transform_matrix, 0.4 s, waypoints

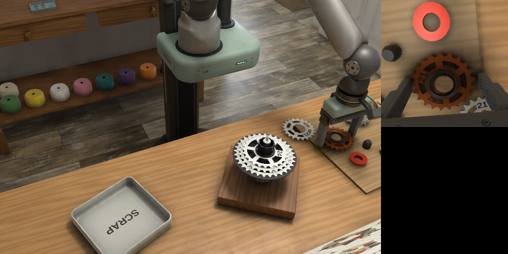R 604 132 28, 0 0 -100, -4 -100 0, 92. Base. Camera 1123 -512 711, -68 30 -66, 41 91 0
matrix: 0.999 -0.038 -0.001 0.604 -0.038 -0.999 0.001 0.132 -0.001 -0.001 -1.000 0.028; gripper: 0.092
base: 0.000 0.000 0.000

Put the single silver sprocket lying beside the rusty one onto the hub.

matrix: 0.999 -0.038 0.000 0.603 -0.038 -0.999 0.000 0.132 0.000 0.000 -1.000 0.038
